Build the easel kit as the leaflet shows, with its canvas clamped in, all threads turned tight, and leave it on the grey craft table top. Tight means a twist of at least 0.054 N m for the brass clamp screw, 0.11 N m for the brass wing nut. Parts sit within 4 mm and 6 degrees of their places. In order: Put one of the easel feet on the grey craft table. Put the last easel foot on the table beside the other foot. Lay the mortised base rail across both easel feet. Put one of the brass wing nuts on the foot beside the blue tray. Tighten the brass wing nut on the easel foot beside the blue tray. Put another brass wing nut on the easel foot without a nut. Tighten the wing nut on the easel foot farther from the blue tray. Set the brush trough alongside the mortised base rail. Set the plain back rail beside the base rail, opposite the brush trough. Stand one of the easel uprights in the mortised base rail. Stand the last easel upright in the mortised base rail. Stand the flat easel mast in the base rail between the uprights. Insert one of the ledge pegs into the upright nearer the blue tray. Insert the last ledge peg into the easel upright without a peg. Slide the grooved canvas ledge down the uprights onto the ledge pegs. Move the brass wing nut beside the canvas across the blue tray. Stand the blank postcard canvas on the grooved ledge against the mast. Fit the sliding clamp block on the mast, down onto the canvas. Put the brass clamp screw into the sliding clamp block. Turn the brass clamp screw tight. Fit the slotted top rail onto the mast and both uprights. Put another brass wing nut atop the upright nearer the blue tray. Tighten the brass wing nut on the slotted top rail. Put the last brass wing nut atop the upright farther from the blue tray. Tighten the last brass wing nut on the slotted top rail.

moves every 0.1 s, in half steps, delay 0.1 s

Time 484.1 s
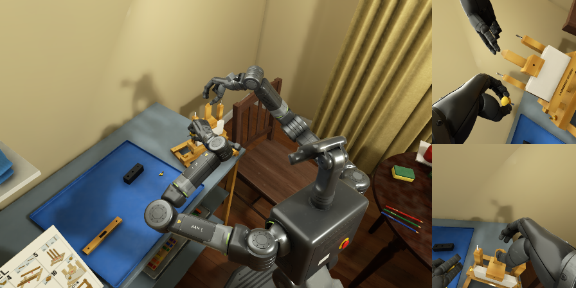C546 R504697508453587485445485582026t515526624i524567626m506567625r490541566l479539560e597715488 L492719478445572542507554416016t516468624i524437625m506436625r490457556l478459551e468722384

L616486533530520547500e536510565
L605506535536524550500e530528547
L583538524540526549500e516550518
L553562509541524547500e503566488
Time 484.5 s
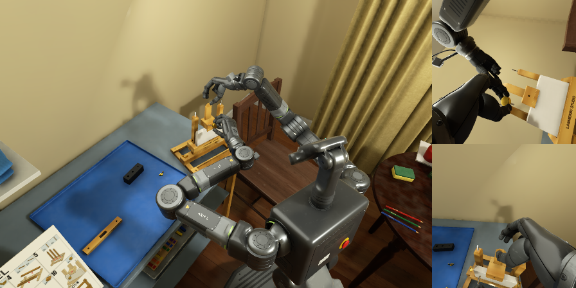C546 R504697508453587484445485582026t515526624i524567626m506567625r490541566l479539560e597715488 L515715486433541562477568430016t516468624i524437625m506436625r490457556l478459551e475723396

L523570497535522541500e492562466
L497562497526516530500e488546462
L486538503516508518500
L485516509
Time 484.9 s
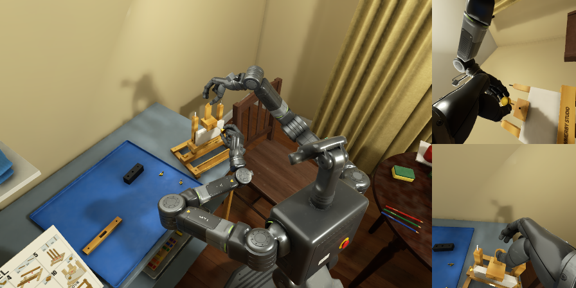C546 R504697508453587484445485582026t515527624i524567626m506567625r490541566l479539560e597715488 L521726487437505577448571453016t516468624i524437625m506436625r490457556l478459551e475734392

L492500510501502503500
hold
L498496499500500500500
hold
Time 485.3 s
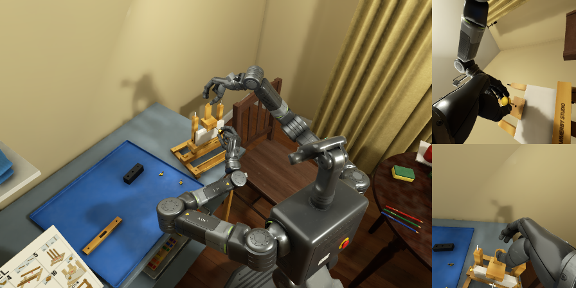C546 R504697508453587484445485582026t515526624i524567626m506567625r490541566l479539560e597715488 L519728489438501578445571456016t516468624i524437625m506436625r490457556l478459551e474735391

hold
R503524499501502498500
R504548502
R504558502
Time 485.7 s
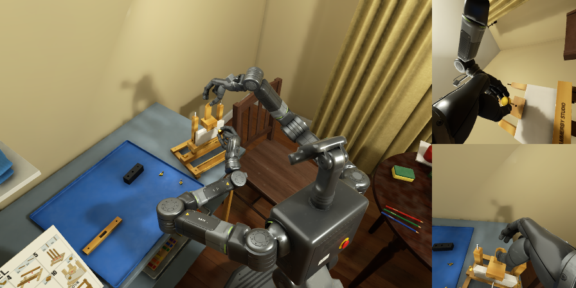C546 R504700508454587485445485582026t515526624i524567626m506567625r490541566l479539560e597716488 L519728489438501578445571456016t516468624i524437625m506436625r490457556l478459551e474735391

R502546501
R502526496 Lt501481493m499511495
hold
R503498499
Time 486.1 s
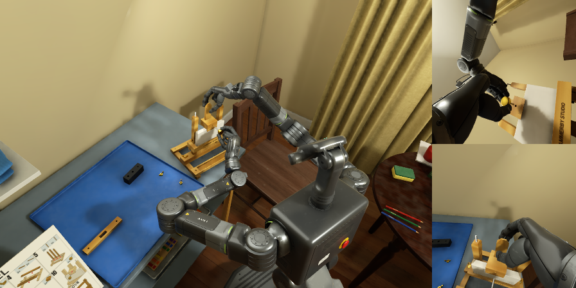C546 R504709508453587485445485582026t515527624i524567626m506567625r490541566l479539560e599723489 L519728489438501578445571455016t516468624i524438625m506437625r490457556l478459551e474735391

hold
hold
Rt500505500i500493500m500495500
hold
Rt500505500i499493499m500495500
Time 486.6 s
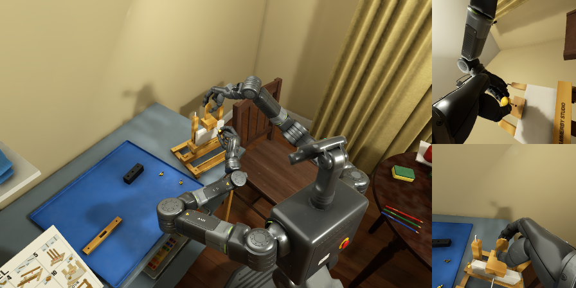C546 R504709508454587485445485582021t515529624i524563626m506565625r490541566l479539560e599724489 L519728489438501578445571455016t516468624i524438625m506437625r490457556l478459551e474735391

Rt500504500i499493499m500495500
Rt500504500i500494500m500495500
Rt500504500i500495500m500495500
Rt500505500i500501500m500495500
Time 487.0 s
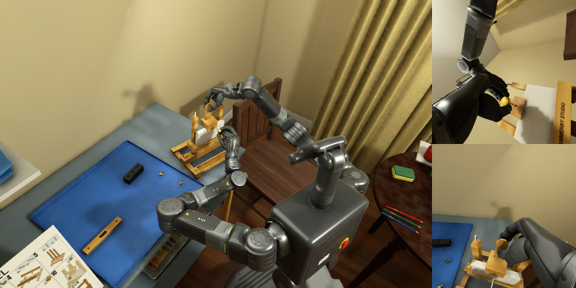C546 R504709508454587485445485582009t515534625i524557626m506558625r490541566l479539560e599723489 L519728489438501578445571455016t516468624i524438625m506437625r490457556l478459551e474735391

Rt500500499m500495500 Lt500480493
R502498496t501507498i499494498m500497498
Rt502519493i498487496m499491495r500500498l500500498
Rt504531486i496483493m499486491r500500497l501500497
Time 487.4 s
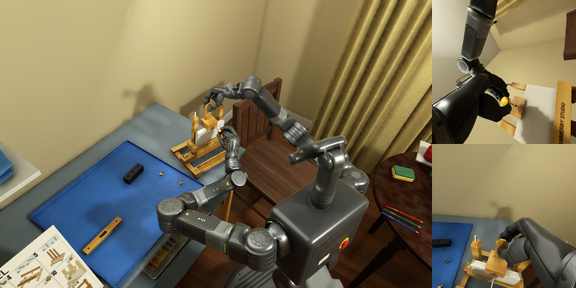C546 R504709508454587485445485582007t515535624i524556626m507556626r490541566l479539560e599723489 L519728489438501578445571455016t515468624i523438625m506437625r490457556l478459551e474735391

Rt504533484i496482492m499485491
R503500499i496482492m498485491r500500497l501501497
R503504499m496485492r500500497
R503506499l500500498
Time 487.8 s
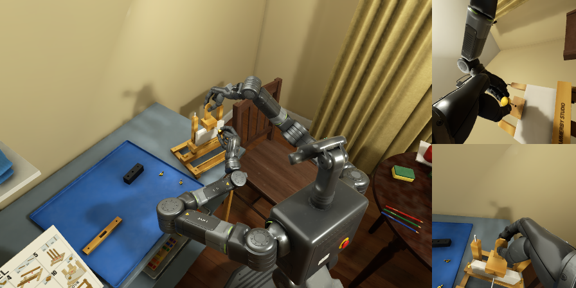C546 R504709508453587485445485582004t516537624i524555626m508556625r490540562l479540556e599724489 L519728489438501578445571455016t515468624i523438625m506437625r490457556l478459551e474735391

R501508498t504531485r500500497l500500498
hold
Ri498481492r500501497l500501498
hold
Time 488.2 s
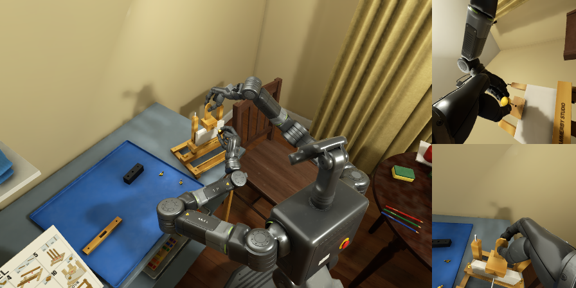C546 R504709508453587485445484582004t516537624i522556626m509556625r490540559l479540554e599724489 L519728489438501578445571455016t515468624i523438625m506437625r490457556l478459551e474735391

L500498500
Ri493483492m495484491r500501499l500501498 L495502507503500503500
L489506511505500504500
L492506508
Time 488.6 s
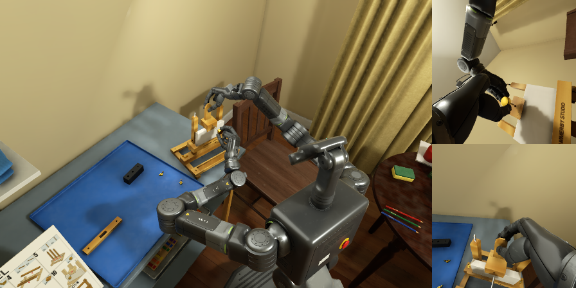C546 R504709508453587485446485582004t518536624i529554626m510556625r490542557l478541551e599724489 L518729490438499578444571456016t515468624i523438625m506437625r490457556l478459551e474735391

Rr499501499
L501498498
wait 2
L499496497502500501500
Ri490482492 L499496497503500503500
hold
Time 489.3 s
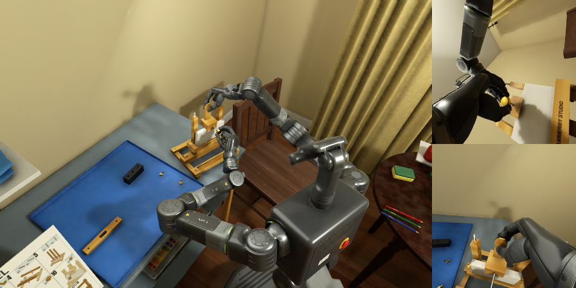C546 R504709508453587485446485583004t518536624i530554626m510556625r489542556l478542551e599724489 L517729491438498578444571457016t515468624i523438625m506437625r490457556l478459551e474736390

hold
L497498503
L492498508501498498500
Rt502532485i490481491m495485492
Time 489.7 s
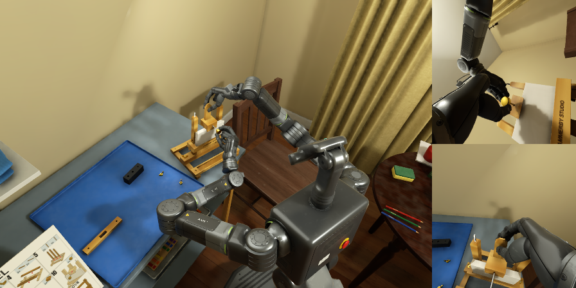C546 R504709508453587485446485582004t518536624i529555626m510556625r489542556l478542551e599724489 L517729491438496578443570458016t515468624i523438625m506437625r490457556l478459551e474736390

hold
hold
hold
hold
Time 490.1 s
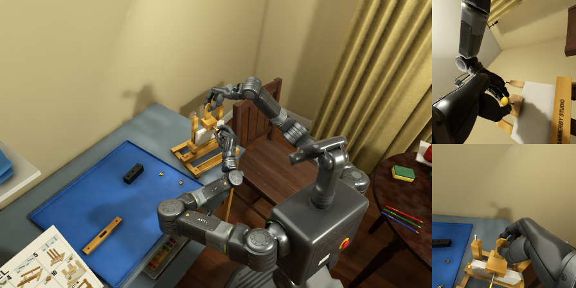C546 R504709508453587485445484582004t515537624i524555626m500556625r489542556l478542551e599724489 L516729492437497578444571457016t515468624i523438625m506437625r490457556l478459551e474737391

L498498504
Rt505531485m505484490 L494498508
L490496513
L487496516
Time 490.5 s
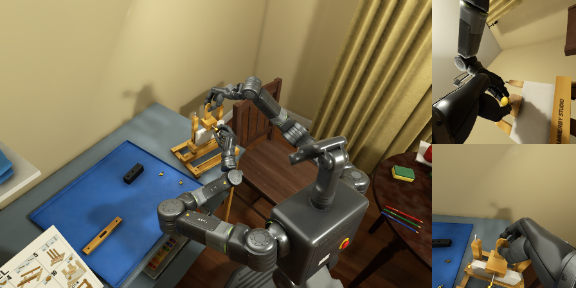C546 R504709508453587485445484582004t515537624i524555626m500556625r489542556l478542551e599724489 L515729493437497578444571457016t515468624i523438625m506437625r490457556l478459551e474737391

Rt504530486i495479490m505483491 L487496516e498490504
L490498513
L494498508
L497498503
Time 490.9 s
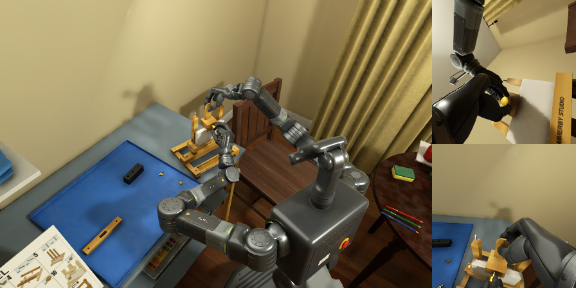C546 R504709508453587485445484582004t515537624i523556626m502556625r489542556l478542551e599724489 L513729496437497578444571457016t515468624i523438625m506437625r490457556l478459551e474735391

hold
Rt502530486 L500498500
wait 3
Lt500490497i499505499m500505498
Lt500501500i500501500m500501500
Li500499500m500499500
Rt501529486 Lt500501500i500498500m500498500
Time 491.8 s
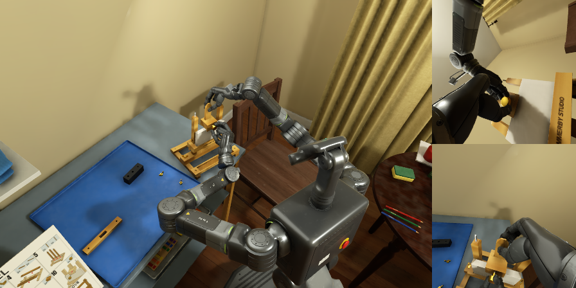C546 R504709508453587485445484582004t515537624i523556626m503556625r489542556l478542551e599724489 L512729496437497578444571458019t515470624i524437625m506436625r490457556l478459551e474735392

Lt500501500i500498500m500498500
Lt500502500i500497500m500497500
Lt500510500i500491500m500492500r500502504l500501503
Lt500511500i500490500m500491500r500501503
Li500493500r500502507l501502506
Lm501497500r500500504l501501503
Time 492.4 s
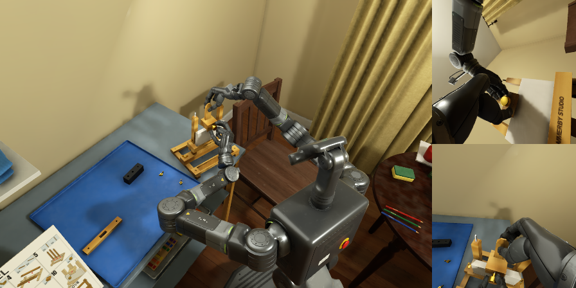C546 R504709508453587485445484582004t515537624i523556626m503556625r489542556l478542551e599724489 L512729496437497578444571457036t515478624i524428625m506427625r490458559l478459553e474735392

Rt500529487m502482490 Lr500500504l500500502
Lr500500502l500500502
Ri496478489m501483490 L502494501498502499500r500500502
Rm499486492 L503486503494502498500
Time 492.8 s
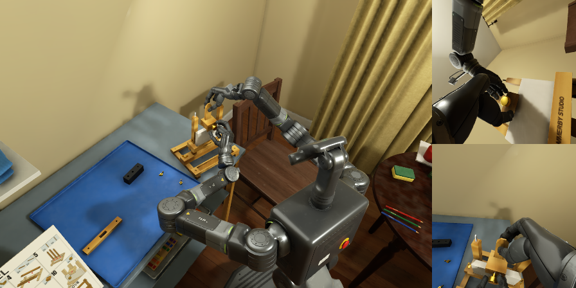C546 R504709508453587485445484582004t515537624i523555626m506556625r489542556l478542551e599724489 L512729496437497578444571457042t515482624i524425625m506424625r490459564l478460557e474735392

L504474506r500501501l500500502
L507462505497500497500r500501501
L510460506r500501501l501500501
L514464508500500500500e505478515
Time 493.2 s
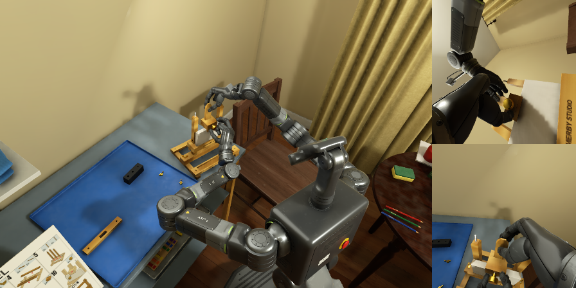C546 R504709508453587485445485582004t515537624i524555626m507556625r489542556l478542551e599724489 L513725498438500578445571456042t515482624i524425625m507424625r490460565l478461559e474733392

L519476512e510482522
L524488516t501496500
L525504517
R501506498 L522520514t505496500
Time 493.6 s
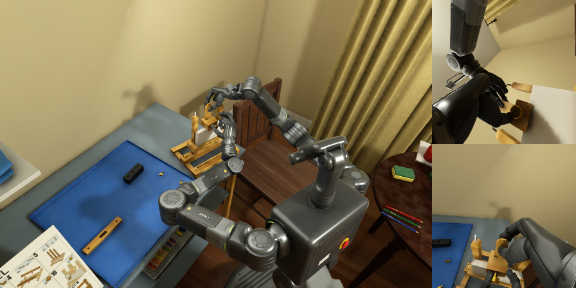C546 R504709508453587485446485582004t515537624i524555626m507556625r489542556l478542551e599724489 L516720500437500578445571456045t511484624i524425625m507424625r490460566l479461559e476729396

L512530507
L500538500t509502501
L487532490t509507501
L475520483t505511501
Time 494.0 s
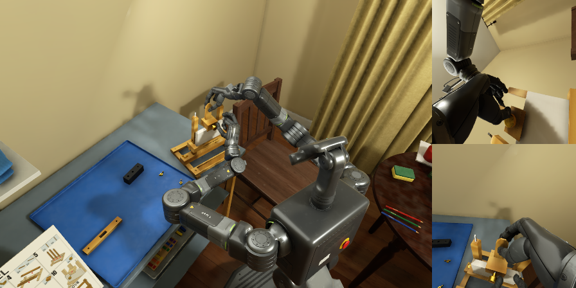C546 R504709508453587485445485582004t515537624i524555626m507556625r489542556l478542551e599724489 L519724502438500579444571456033t515472623i524425625m507424625r490460566l479461559e478732398

L474500480t501511501e482494475
L478486480t497508501
L486472488t495505501
L497468497t494502500
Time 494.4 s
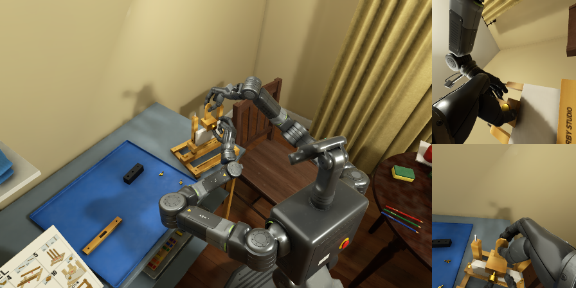C546 R504709508453587485445485582004t515537624i524555626m507556625r489542556l478542551e599724489 L514725499438500578445571456045t522485625i524425625m507424625r490460566l479461559e475732394

L508472506t494498500
L521480513t495494499
L525492517t498494499
L525506517t501493499e516502524
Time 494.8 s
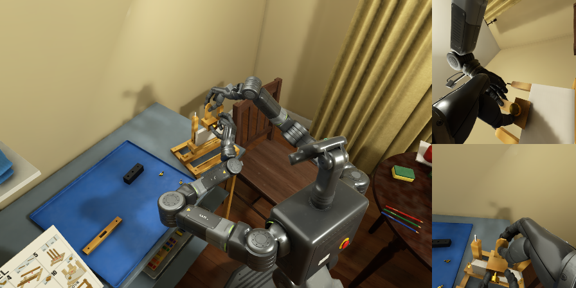C546 R504709508453587485446485582004t515537624i524555626m507556625r489542556l478542551e599724489 L515720499437500578445571456049t513488625i524425625m507424625r490460566l479461559e475730395

L519522512t504493500e513508516
L511532505t507495501
L501536498t511499501
L487534490t512506502
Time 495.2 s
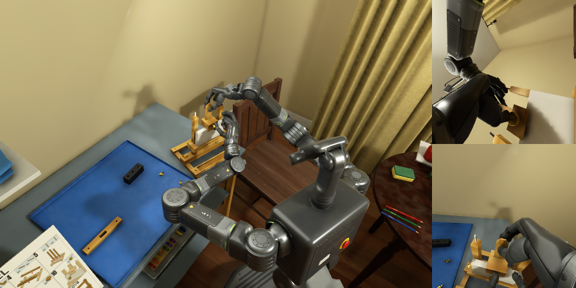C546 R505709508453587485446485582004t515537624i524555626m507556625r489542556l478542551e599724489 L518722502438499578444571456034t506474622i524425625m507424625r490460566l479461559e478731398

L475522483t509512502
Rt501529487i494477489m498486493 L470502479t504514502
L477484482t498513502
L485472489t495509501e488480488
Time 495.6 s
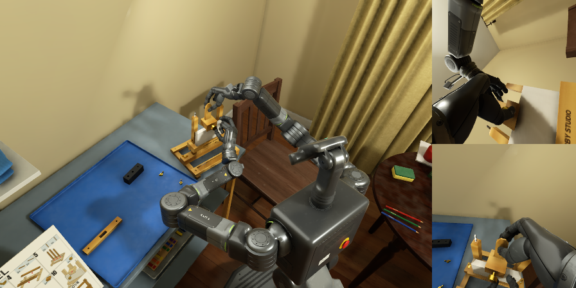C546 R504709508453587485445485582004t515537624i524555626m507556625r489542556l478542551e599724489 L516726499438500578445571456039t524479624i524425625m507424625r490460566l479461559e476733395

L499468497t494504500e496478500
L510470506t494499500e504482512
L521480513t494495500e511492520
L525494517t496492500e515500526
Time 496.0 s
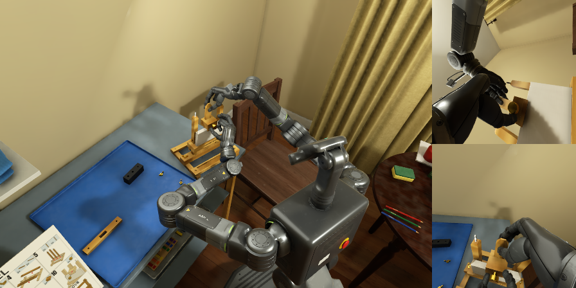C546 R504709508453587485446485582004t515537624i525555626m506556625r489542556l478542551e599724489 L514721499438500578445571456052t517491625i524425625m507424625r490460566l479461559e475730394

L525510517t500490500
L519526512t504490500
L508534506t509492500
L499538497t512496500
